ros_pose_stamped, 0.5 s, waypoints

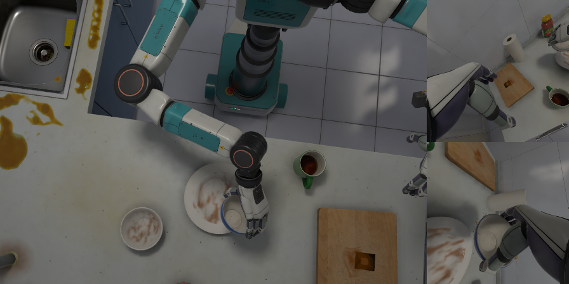R 634 -20 170, 42 -36 -83, 69 73 3, 93, tips 15 -13 120, 21 109 116, 4 108 122, -12 105 119, -29 99 100. L 480 310 379, 0 0 -100, -100 0 0, 93, tips 15 10 122, 21 -103 119, 4 -105 123, -13 -106 119, -28 -102 98. Camera 614 -108 1157, -16 -1 -99, -13 99 1
right_pose: {position: {x: 0.6337, y: -0.0201, z: 0.1697}, orientation: {x: 0.357, y: 0.888, z: -0.093, w: 0.273}}
right_gripper: {position: 0.0931}
right_thumb: {thumb_x: 0.0153, thumb_y: -0.0133, thumb_z: 0.1202}
right_index: {index_x: 0.0212, index_y: 0.1086, index_z: 0.1160}
right_middle: {middle_x: 0.0043, middle_y: 0.1077, middle_z: 0.1215}
right_ring: {ring_x: -0.0122, ring_y: 0.1052, ring_z: 0.1190}
right_little: {little_x: -0.0286, little_y: 0.0990, little_z: 0.0995}
left_pose: {position: {x: 0.4804, y: 0.3100, z: 0.3795}, orientation: {x: 0.707, y: -0.707, z: 0.000, w: 0.001}}
left_gripper: {position: 0.0931}
left_thumb: {thumb_x: 0.0150, thumb_y: 0.0097, thumb_z: 0.1220}
left_index: {index_x: 0.0212, index_y: -0.1034, index_z: 0.1191}
left_middle: {middle_x: 0.0040, middle_y: -0.1049, middle_z: 0.1229}
left_ring: {ring_x: -0.0125, ring_y: -0.1056, ring_z: 0.1194}
left_little: {little_x: -0.0284, little_y: -0.1015, little_z: 0.0984}

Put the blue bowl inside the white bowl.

right_pose: {position: {x: 0.6807, y: -0.1338, z: 0.1605}, orientation: {x: 0.466, y: 0.867, z: -0.074, w: 0.161}}
right_gripper: {position: 0.0917}
right_thumb: {thumb_x: 0.0094, thumb_y: -0.0001, thumb_z: 0.1213}
right_index: {index_x: 0.0203, index_y: 0.0930, index_z: 0.1201}
right_middle: {middle_x: 0.0042, middle_y: 0.0981, middle_z: 0.1230}
right_ring: {ring_x: -0.0104, ring_y: 0.0950, ring_z: 0.1217}
left_pose: {position: {x: 0.4803, y: 0.3098, z: 0.3797}, orientation: {x: 0.707, y: -0.707, z: 0.000, w: 0.000}}
